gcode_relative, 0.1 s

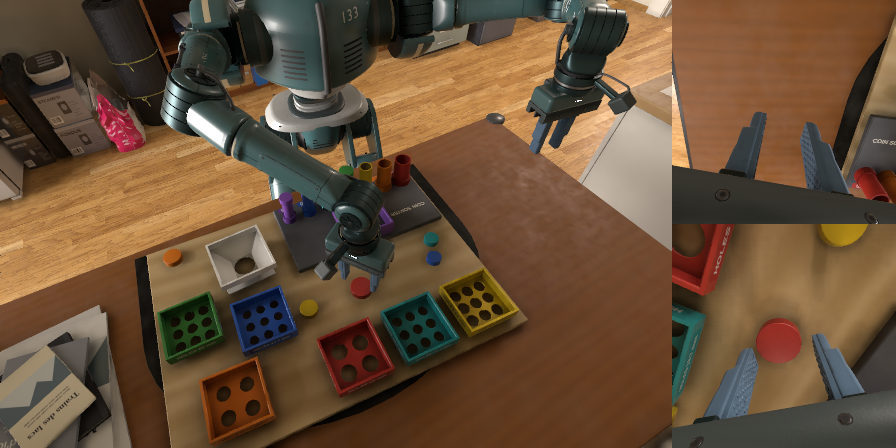R 542 -27 51, -1 0 -100, -65 -76 0, 51. L 424 369 196, 1 1 -100, 10 -100 -1, 33. Base. Camera 913 -119 683, -63 9 -77, 21 98 -5

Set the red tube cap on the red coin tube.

G4 P0
